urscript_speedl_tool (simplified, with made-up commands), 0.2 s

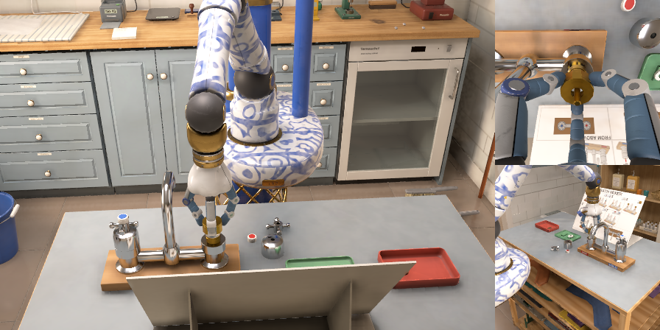R -79 652 867, 0 100 -1, 89 -1 -45, 34, tips 0 -25 145, 21 13 146, -22 12 145. Base. Camera 1616, 0 51 86, 100 1 0

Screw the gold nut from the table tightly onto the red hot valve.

speedl(in_tool([0.000, -0.002, 0.026, 0.00, 0.00, 0.00]), a=5)
rq_move(221)
set_thumb([0.000, 0.000, 0.000])
set_index([0.000, 0.000, 0.000])
set_middle([0.000, 0.000, 0.000])
set_base([0.000, 0.000, 0.00])
